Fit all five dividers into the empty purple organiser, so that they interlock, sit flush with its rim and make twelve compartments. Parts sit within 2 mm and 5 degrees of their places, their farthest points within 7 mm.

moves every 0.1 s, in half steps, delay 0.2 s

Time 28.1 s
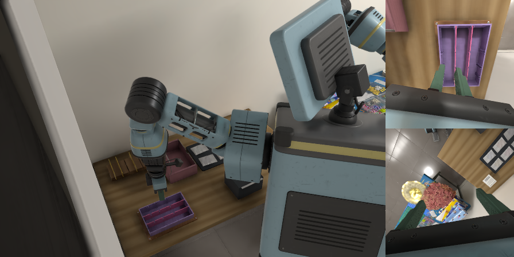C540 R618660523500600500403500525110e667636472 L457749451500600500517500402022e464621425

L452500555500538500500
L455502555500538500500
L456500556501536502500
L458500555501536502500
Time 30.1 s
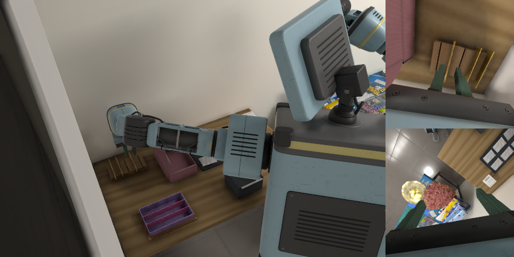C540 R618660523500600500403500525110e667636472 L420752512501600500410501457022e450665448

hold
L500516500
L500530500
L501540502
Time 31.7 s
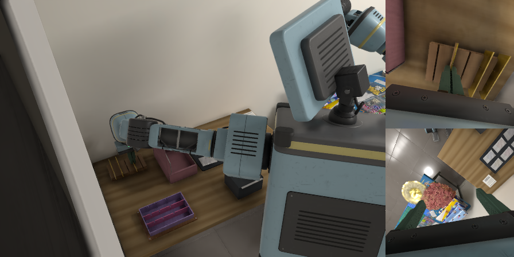C540 R618660523500600500403500525110e667636472 L420764512501600500410501457001e451671453

L500484500
L502466496
L512446477
L523438453
L534450429
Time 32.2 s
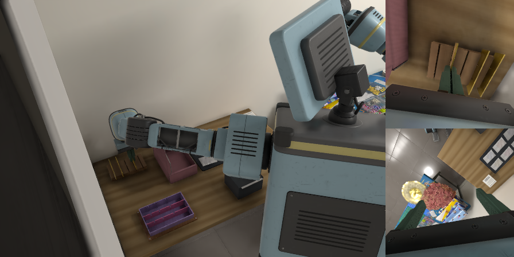C540 R618660523500600500403501525110e667636472 L420759512501600500410501457001e450669451

L543474412e503428426
L547490404e508436427
L550498404e513440433
L552500405e517444440
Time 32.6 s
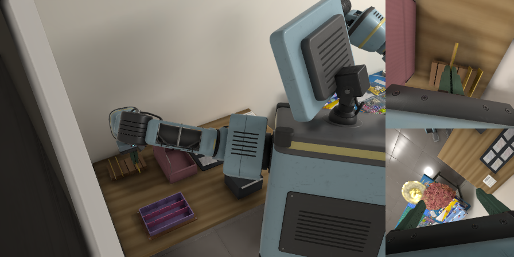C540 R618660523500600499403500525110e666636472 L429750493500600500410500457001e450650433

L556500406
L560500411
L564500415
L568500417
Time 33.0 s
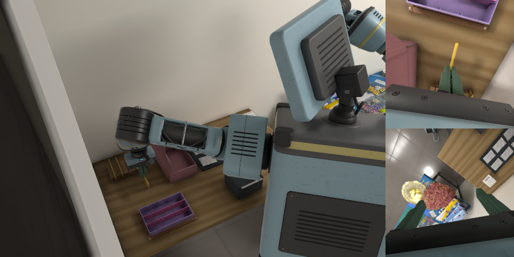C540 R618659522500600500403500525110e666636472 L440750475500600500410500457001e453641424

L571502420500498500500
L574504423e524462482
L571510426e518474484
L560520438e506494489
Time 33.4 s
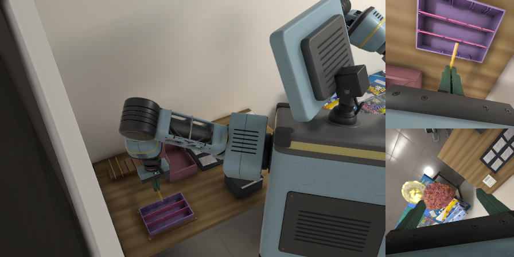C540 R618660523500600500403500525110e666636472 L457750455500600500410500456001e461628416

L546528452e495512488
L526526475e488522489
L509520492
L500512497
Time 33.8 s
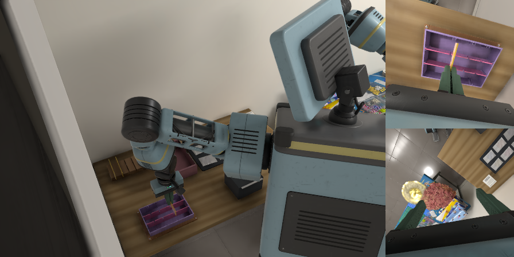C540 R618660523500600500403500525110e667636472 L467754444500600500410500456001e461628414

hold
hold
hold
hold
L500504503
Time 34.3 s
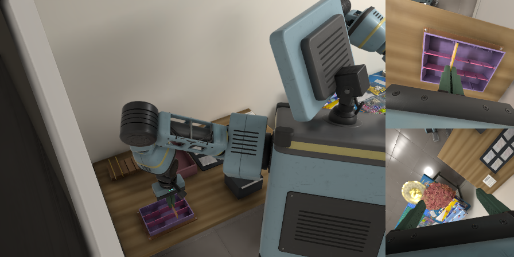C540 R618660523500600500403500525110e667636472 L467756444500600499410500456001e459631413

L500510503
L500512503
L500510503
L500510500
L500510500
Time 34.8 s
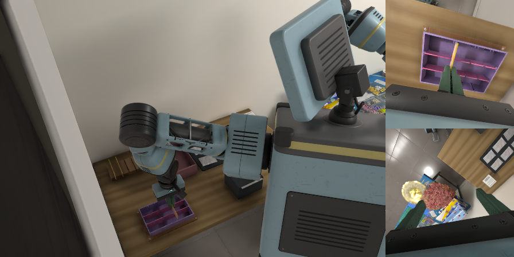C540 R618660523500600500403500525110e667636472 L467758444500600499410500456001e458633414

L500510500
L500512500
L500512500
L500510500
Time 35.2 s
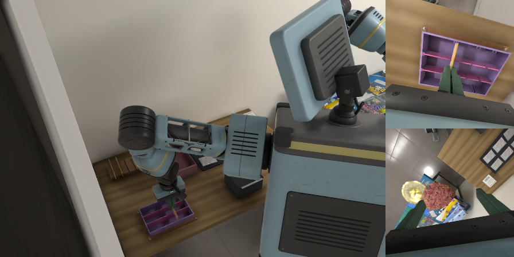C540 R618660523500600500403500525110e667636472 L467760444500600499410500456001e457635414

L500510500
L500512500
L500512500
L500510500
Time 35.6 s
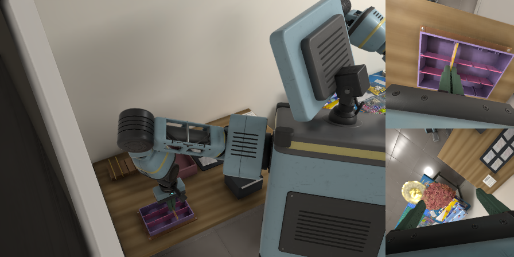C540 R618660523500600500403500525110e667636472 L467762444500600499410500456001e456637414

L500510500
L500512500
L500512500
L500510500
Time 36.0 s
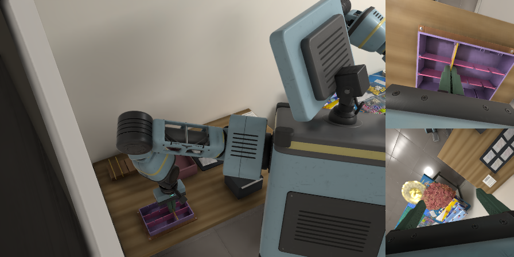C540 R618660523500600500403500525110e667636472 L467765444500600499410500456001e455640414

L500500500
hold
hold
hold
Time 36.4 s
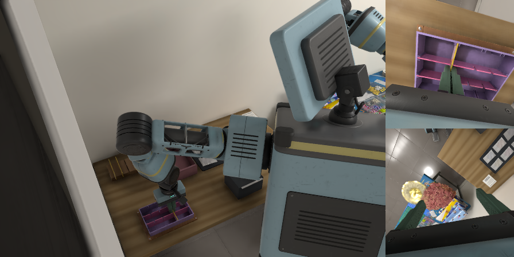C540 R618660523500600500403500525110e667636472 L467766444500600499410500456001e454641415

hold
hold
L500500500500500500521
hold
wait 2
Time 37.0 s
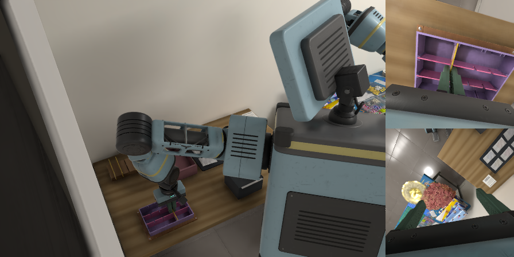C540 R618660523500600500403500525110e667636472 L467766444500600499410500456011e454641415

hold
L500486500
L498468501
L488444510
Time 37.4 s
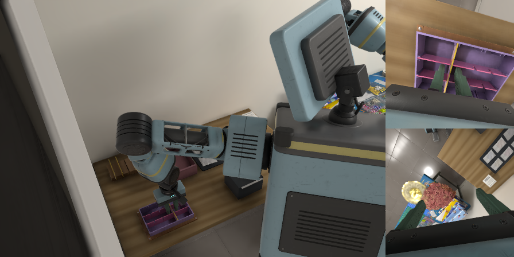C540 R618660523500600500403500525110e667636472 L467766444500600499410500456022e454641415

L473428526e537424518
L451438547e528444523
L433460566e507484515
L422480575e487520506
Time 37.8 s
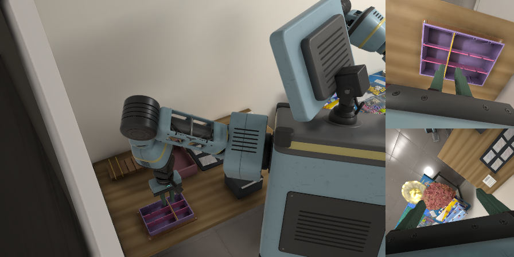C540 R618660522500600500403500525110e666636472 L463753448500600499410499456022e460629417

L422492578
L422498578
L422500578
L422500578500502500500
